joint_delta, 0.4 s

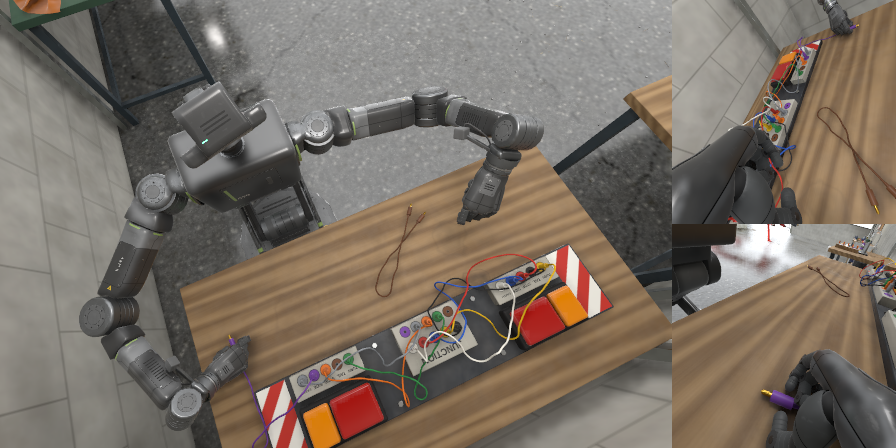R joints 84 47 -76 74 122 -95 -61, 465 -244 816, -39 -5 -92, -12 99 0, 15, tips 17 26 106, 17 68 108, 6 43 74, -10 40 66, -21 39 59. L joints 84 82 -37 87 110 -98 -33, 419 473 1042, 0 0 -100, -70 71 0, 15, tips 17 -25 106, 17 -68 108, 6 -43 75, -10 -40 66, -21 -39 60. Torso joints 182. Base. Camera 552 89 1781, -30 10 -95, 41 91 -4

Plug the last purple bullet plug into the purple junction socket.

R499500500500500501499493t500504500i501495500m500500500r500500500l500500500 L501499500500499499500501t500499500i500500500m500500500r500500500l500501500 B500500500
